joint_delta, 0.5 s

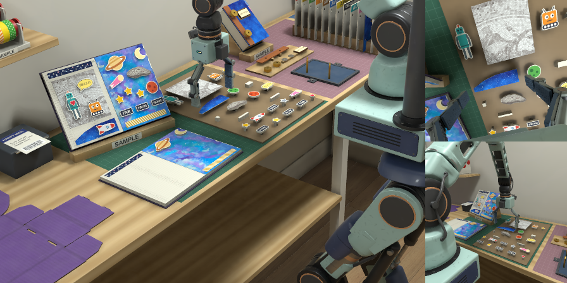R joints 0 43 10 97 -10 41 15, 546 68 45, -1 0 -100, 1 -100 0, 137. Torso joints 354. Base. Camera -633 1444 917, 57 -66 -49, -77 -63 -4

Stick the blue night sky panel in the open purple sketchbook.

R496520494502497477505500 B500500500
